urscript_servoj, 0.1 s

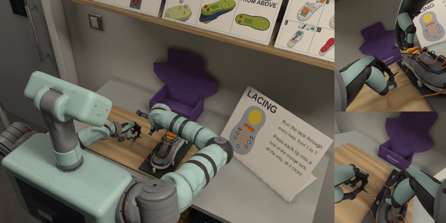R joints 76 28 -77 89 74 -72 112, 493 62 150, -18 35 -92, 98 1 -19, 3, tips 15 28 90, 15 50 92, 5 37 62. L joints 13 26 -24 116 31 -68 66, 471 125 111, 26 -38 -89, -96 -3 -27, 0, tips 15 -33 90, 16 -43 92, 6 -38 53. Torso joints 357. Base. Camera -366 -492 1150, 66 37 -65, 49 -87 0
servoj([1.3296, 0.4823, -1.3423, 1.5555, 1.2846, -1.2536, 1.9616]) # right
rq_move(246) # right
set_thumb([0.015, 0.028, 0.090]) # right
set_index([0.015, 0.050, 0.092]) # right
set_middle([0.005, 0.037, 0.062]) # right
servoj([0.2240, 0.4598, -0.4262, 2.0325, 0.5428, -1.1918, 1.1526]) # left
rq_move(255) # left
set_thumb([0.015, -0.033, 0.090]) # left
set_index([0.016, -0.043, 0.092]) # left
set_middle([0.006, -0.038, 0.053]) # left
set_torso([0.357])
set_base([0.000, 0.000, 0.0000])

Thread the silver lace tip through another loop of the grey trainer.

servoj([1.3125, 0.5189, -1.3911, 1.6762, 1.1593, -1.3436, 2.1136]) # right
rq_move(255) # right
set_thumb([0.015, 0.030, 0.090]) # right
set_index([0.015, 0.048, 0.092]) # right
set_middle([0.005, 0.037, 0.063]) # right
servoj([0.1946, 0.4040, -0.4635, 2.0105, 0.3854, -1.1042, 1.1415]) # left
set_thumb([0.016, -0.042, 0.084]) # left
set_index([0.018, -0.034, 0.085]) # left
set_base([0.000, 0.000, 0.0002])
